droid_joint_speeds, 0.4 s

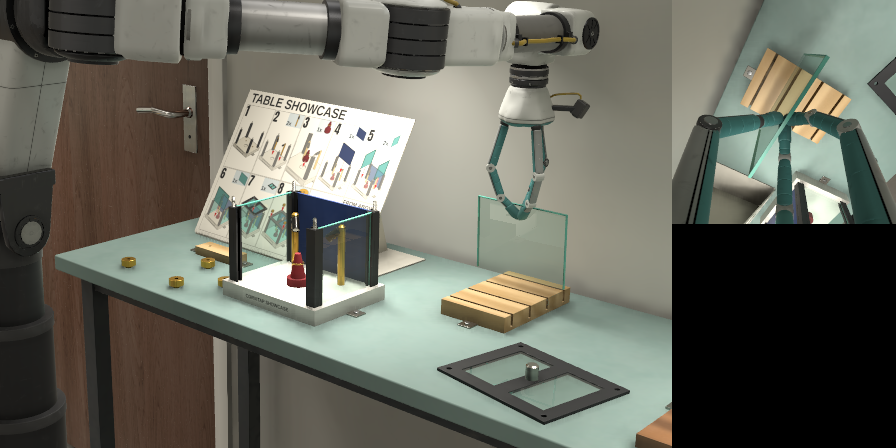R joints 85 44 -87 45 -93 87 1, 679 -412 155, 0 0 -100, -100 0 0, 0, tips 0 -7 198, 3 3 199, -4 3 199. Torso joints 458. Base. Camera -795 -1332 637, 72 64 -28, 67 -74 1

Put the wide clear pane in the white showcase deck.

[0.14, 0.04, 0.01, 0.09, 0.00, 0.15, 0.05, 0.76, 0.000, 0.000, 0.000, 0.000, 0.000, 0.000, 0.000, 0.000, 0.000, 0.000, 0.000, 0.000, 0.000]
